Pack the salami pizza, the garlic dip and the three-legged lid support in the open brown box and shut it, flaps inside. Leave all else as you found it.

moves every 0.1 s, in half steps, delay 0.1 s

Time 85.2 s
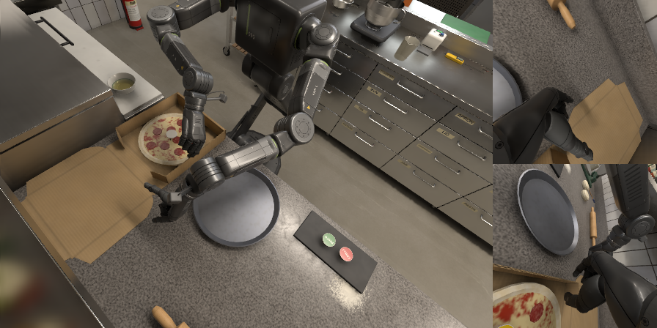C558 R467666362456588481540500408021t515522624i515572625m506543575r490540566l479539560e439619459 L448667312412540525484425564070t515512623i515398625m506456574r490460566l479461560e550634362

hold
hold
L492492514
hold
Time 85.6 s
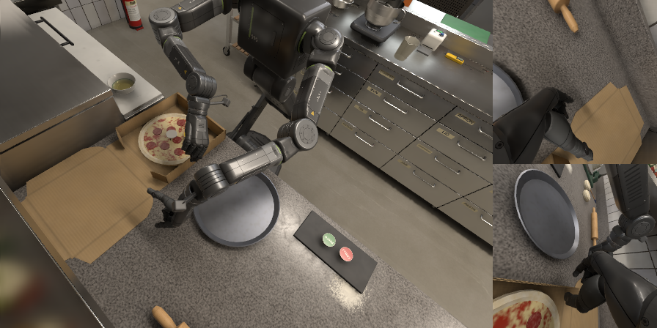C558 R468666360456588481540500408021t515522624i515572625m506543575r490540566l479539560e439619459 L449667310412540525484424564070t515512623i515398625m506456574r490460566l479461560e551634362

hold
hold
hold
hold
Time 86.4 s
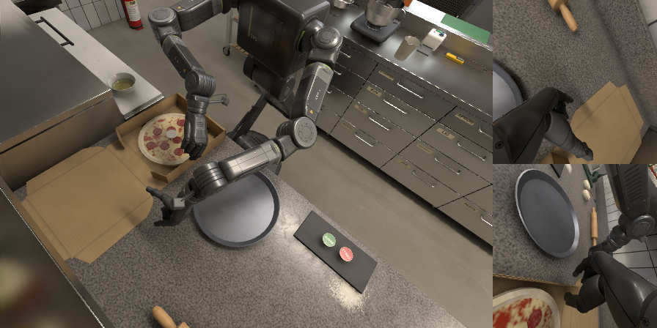C558 R468666360456588481540501408021t515522624i515572625m506543575r490540566l479539560e439619458 L449667310412540525484424564070t515512623i515398625m506456574r490460566l479461560e551634362

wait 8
R499518503t500505500i500497500 L500518504t500491501i500505500
R497540502 L499538506500498500500
R497550502 L497546507t500492501i500503500
R498540501t500504500i500497500 L497532507t500496500i500498499
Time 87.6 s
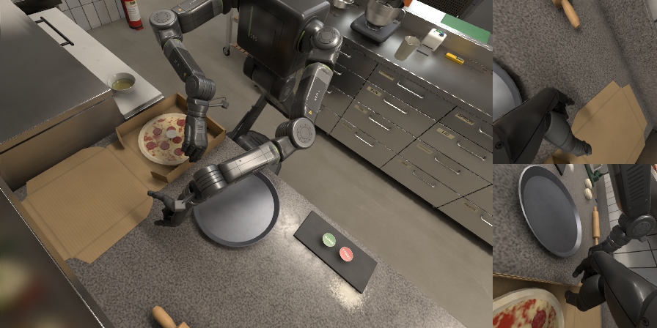C558 R468671360456588481540501408016t515526624i515570625m506543575r490540566l479539560e440621459 L449672310412540525484424563058t515504624i515406627m506456574r490460566l479461560e551635363

R499536503 L496526509
R500532504i500497500 L496520509i500495498
R502520503i500497500 L497512507t500491501i500501500r500500499l500500499
Rt500499500i500499500 Lt500499500i500493498r499500500l499500500
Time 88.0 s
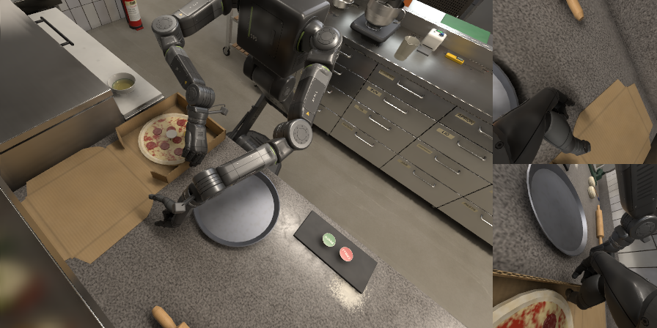C558 R468678360456588481540501409011t515529624i515567625m506543575r490540566l479539560e441626459 L448678311412540525484424563054t515501624i515407627m506456574r490460566l479461560e549638364

R499498503t500507499i500494499m500500499r500500499l500500499 L499498503t500501500i500495498l500500501
Rt499501500i499500500m500500499r500500501l501500500 Li500494498l500500501
Rt500505499i500495499r500500499l500500499 Li500496498l501500500
Rt501513496i502488496m500500497r500500497l500501498 Li500496498r501500500
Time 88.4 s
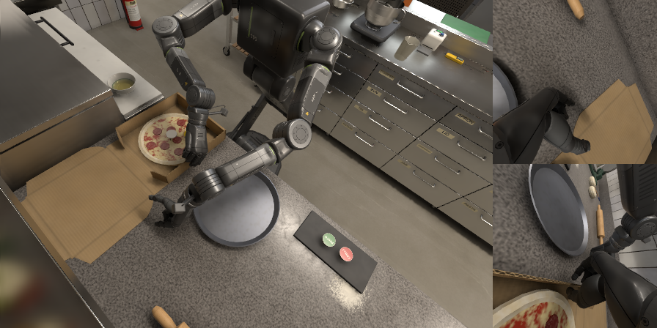C558 R468679360456588481540501409007t515532624i515564625m506543574r490540566l479539559e441627459 L448678311412540525484424563054t515500625i515407627m506456574r489460566l479461560e549638364

Rt500501500i500499500m500500501r499500500l500500501 Li500496498
Rt500504499i500497499m500500499r500500499l500500499 Lt500495500i500496499
Rt501506498i501496499m500500497r500500497l500500498 Lt501483500i500508501m500500498r500500498l500500498
Rt501511496i502489496m500500497r500500497l501500497 Lt501474499i501520501m500500497r500500497l500500497
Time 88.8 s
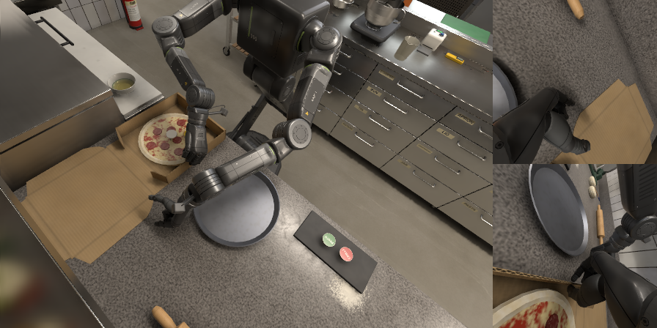C558 R468679360456588481540501408000t516537622i516557623m507543572r490540564l478539558e441627459 L448678311412540525484424563047t515495625i515409628m506456573r490460566l479461559e549638364

Rt501511496i501491497m500500497r500500497l501501497 Lt500506500i500494498m500500501r499500500l500500501
Rt500507498i500496499m500500497r500500497 Li499485497r500500502l500500502
Rt501507498m500500497l500501498 Lt499517500i499484497l500500502
Rt501508498i500495499m500500497r500501497l500500498 Lt500507499i500493497
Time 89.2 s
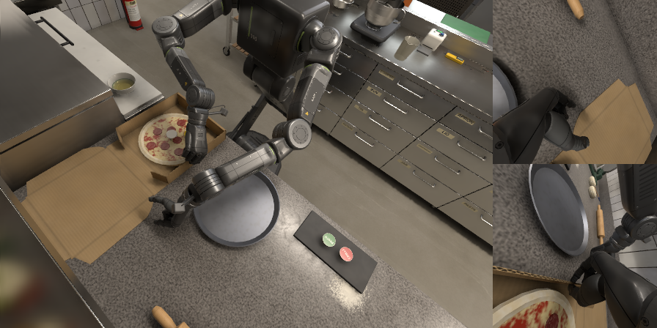C558 R468679360456588481540501409000t515539622i517554622m507544568r490540560l479540555e441627459 L448678311412540525484424563050t515498625i515410628m506456574r490460566l479461560e549638364

R503494501t502509497i501494498m500500497r500501497l500500498 Li500498498
R507490496m500500497l500501498 Li500497498
R512482493t501511497i501493498m500500497r500501498l500501498
R515474491t501512496i501492497m500501498 L500498504
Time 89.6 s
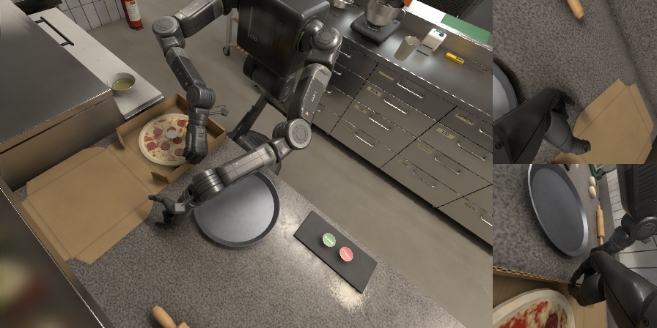C558 R469678359456588481540501409000t516539623i517554623m507544564r490541557l478541552e442626458 L448678311412540525484424563054t515500624i515406626m506456574r490460566l479461560e549638364

R517472489i501491497r500501499l500501499 L499496506
R517472489t502513495i502490496m500501499r499502499
R514476492 L493496511
R510482496 L484498517
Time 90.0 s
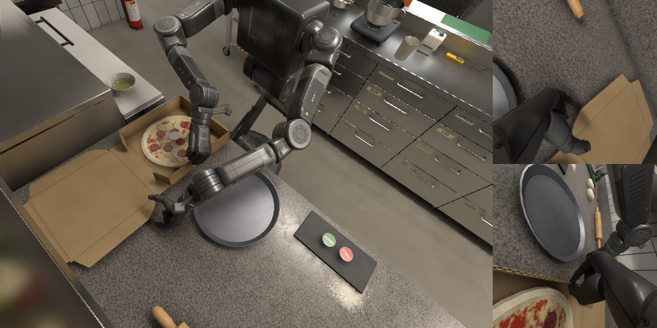C558 R472673356456588481540501409000t515540623i517554623m507545563r490543556l478542551e444624455 L447678311412540525484424563054t515500624i515406626m506456574r490460566l479461560e549638365

R504490500 L475498525
L471498530
L470498531
L473498528
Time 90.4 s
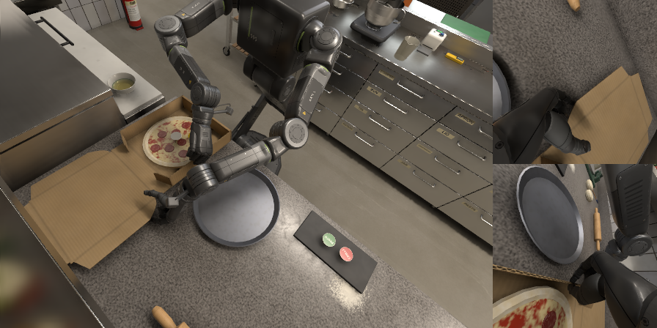C558 R472673356456588481540500409000t516540623i517554623m507545563r490543556l478542551e444624455 L442679316412540525484424563054t515500624i515406626m506456574r490460566l479461560e546639366

R501506502 L482496520
R503518501 L493496511
R504526500e508512497
R506528501e508512497 L499496503
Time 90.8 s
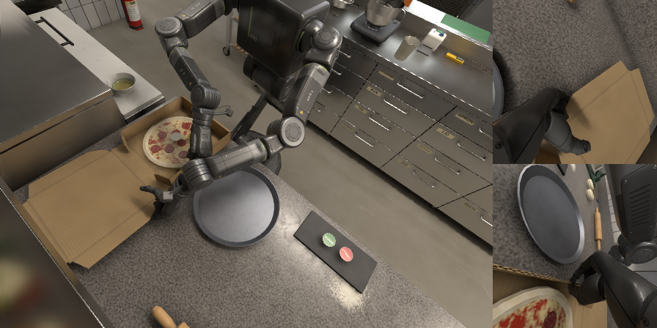C558 R472676355456588481540500409000t515540623i517554623m507545563r490543556l478542551e445625455 L440679318412540525484424563055t515500624i515404625m506456574r490460566l479461560e544639367

R504520502e506508499 Li500502500
hold
Li501503500
hold
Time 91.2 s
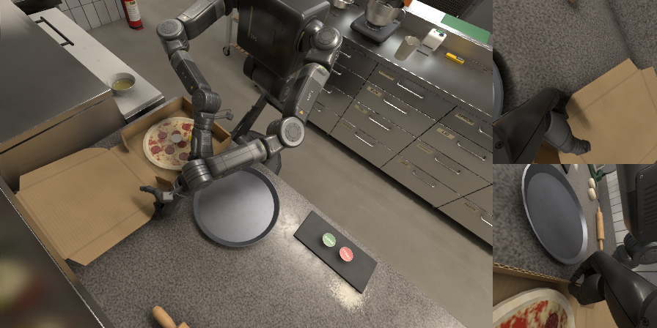C558 R473678355456588481540500409000t515540623i517554623m507545563r490543556l478542551e446626454 L440679318412540525484424563055t515500624i514405625m506456574r490460566l479461560e544639367

Li501503501
Rt502507498i501494498 Li501503501
Rt500501500i500499500
R502496503t500499500i500501500
R500494504t501499500i500502500
R499490503t501498500i500502500
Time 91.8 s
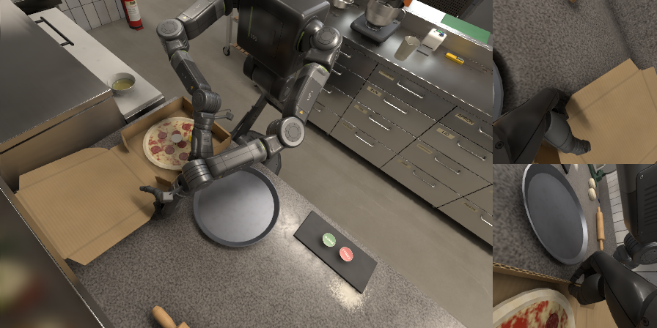C558 R473678355456588481540501409000t514539623i517555624m507545563r490543556l478542551e446626454 L440679318412540525484424563055t515500624i514405625m506456574r490460566l479461560e544639367

R499488503t501498500i500503500 Li502503501
R499480503t500489500i499510501m500500502r500499502l500499501 Li501503501
R499468503t500482501i498517502m500499507r500498506l501498505
R493454507498498501500t500479501i498521501m500500506r500499504l500499503
